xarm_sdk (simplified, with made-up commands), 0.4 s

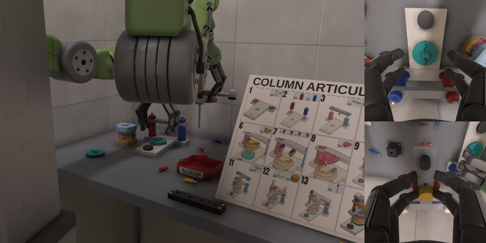R 576 -162 191, 26 -4 -97, 13 99 0, 22, tips 18 -18 146, 18 20 146, -18 19 146, -18 -18 146. L 608 -3 69, 0 0 -100, 13 99 0, 69, tips 18 42 146, 18 -43 147, -18 -44 147, -18 44 147. Base. Camera -383 -356 364, 93 26 -25, 27 -96 1
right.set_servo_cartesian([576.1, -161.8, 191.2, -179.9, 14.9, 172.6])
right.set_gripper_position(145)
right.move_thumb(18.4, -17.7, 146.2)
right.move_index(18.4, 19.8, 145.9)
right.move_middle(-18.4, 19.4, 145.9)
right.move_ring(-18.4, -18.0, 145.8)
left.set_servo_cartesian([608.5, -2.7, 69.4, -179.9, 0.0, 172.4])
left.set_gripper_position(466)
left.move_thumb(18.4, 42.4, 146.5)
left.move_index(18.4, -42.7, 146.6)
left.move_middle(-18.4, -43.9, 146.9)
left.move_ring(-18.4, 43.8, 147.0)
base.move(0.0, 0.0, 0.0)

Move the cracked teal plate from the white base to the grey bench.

right.set_servo_cartesian([576.0, -161.7, 192.4, -179.8, 15.1, 172.6])
right.set_gripper_position(44)
right.move_thumb(18.4, 3.7, 136.2)
right.move_index(18.4, -12.8, 129.2)
right.move_middle(-18.4, -12.5, 130.3)
right.move_ring(-18.4, 11.4, 131.1)
left.set_servo_cartesian([608.3, -2.5, 37.9, -179.9, 0.1, 172.4])
left.set_gripper_position(401)
left.move_thumb(18.5, 37.6, 146.5)
left.move_index(18.4, -35.9, 146.6)
left.move_middle(-18.4, -35.1, 146.4)
left.move_ring(-18.4, 34.9, 146.5)
base.move(0.1, 0.0, 0.0)
